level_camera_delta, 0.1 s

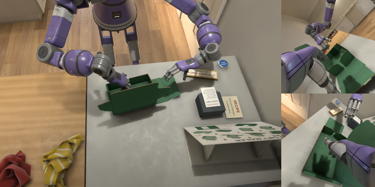R -138 898 500, -34 94 -4, 94 34 10, 0, tips 65 96 79, 23 81 105, 4 84 111, -13 79 106. L 179 901 555, -35 88 -32, 91 41 12, 96, tips 16 12 123, 21 -106 124, 4 -106 125, -12 -107 122. Base. Camera 1030, -1 89 46, 100 1 0

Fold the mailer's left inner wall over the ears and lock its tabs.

R501513499500499500500t500501500i500500500m500500500r500500500 L502503501500500500499t499492501i500503501m500504500r500503500 B500500500
